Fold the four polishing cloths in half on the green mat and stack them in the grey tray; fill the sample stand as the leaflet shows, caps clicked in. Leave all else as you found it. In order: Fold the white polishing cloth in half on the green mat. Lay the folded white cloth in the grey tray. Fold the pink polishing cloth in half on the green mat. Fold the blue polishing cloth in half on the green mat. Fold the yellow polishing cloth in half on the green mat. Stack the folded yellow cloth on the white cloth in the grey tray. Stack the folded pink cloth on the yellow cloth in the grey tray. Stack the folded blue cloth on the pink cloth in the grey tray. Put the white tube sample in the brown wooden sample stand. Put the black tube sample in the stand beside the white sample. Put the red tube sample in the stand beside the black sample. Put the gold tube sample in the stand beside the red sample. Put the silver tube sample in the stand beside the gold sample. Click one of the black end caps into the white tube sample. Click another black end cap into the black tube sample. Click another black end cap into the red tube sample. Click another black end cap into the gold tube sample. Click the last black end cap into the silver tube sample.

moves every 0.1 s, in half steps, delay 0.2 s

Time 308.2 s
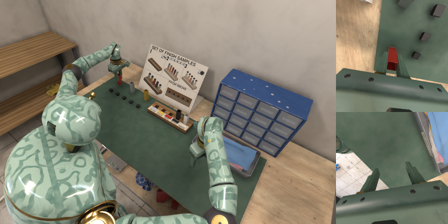C546 R539686355500600500585500553066e537642283 L423706519500600500441500419020e381655461

L511408487
L528426473
L547450457
L562474448
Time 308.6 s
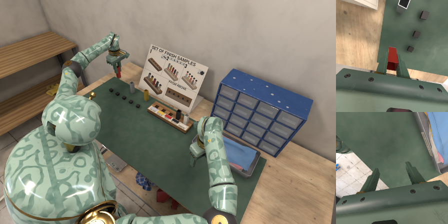C546 R539686355500600500585500553066e537642283 L425689518501600500442500419020e384649461

L569490444
L572500442
L574500441e524496501
L573500439e527494502
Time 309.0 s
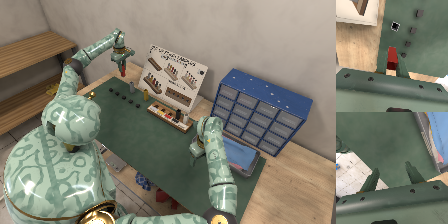C546 R539686355500600500585500553066e537642283 L438684507500600500441500419020e386648461

L573498439e532494502
L572500442
L575500442
L574500441
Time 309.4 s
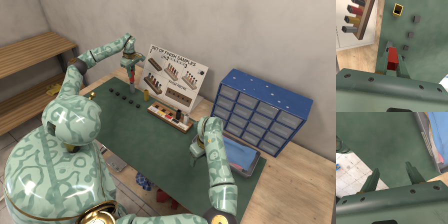C546 R539686355500600500585500553066e537642283 L453684495500600500441500419020e393647461

L574500441
L572500442
L572500442
L575502438
